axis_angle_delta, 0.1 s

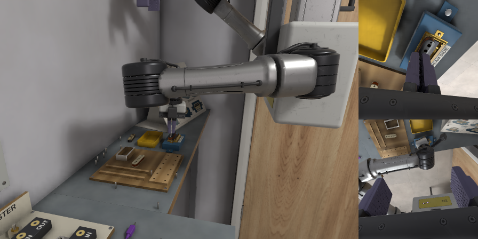R 500 30 487, 0 0 -100, 0 -100 0, 94. L 421 15 64, 3 1 -100, -97 -25 -3, 3. Base. Camera 211 849 381, 20 -93 -31, -97 -22 3

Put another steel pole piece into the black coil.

right position: 0.0 0.0 0.0
left position: 0.0 0.0 -0.4; gripper: 0.0
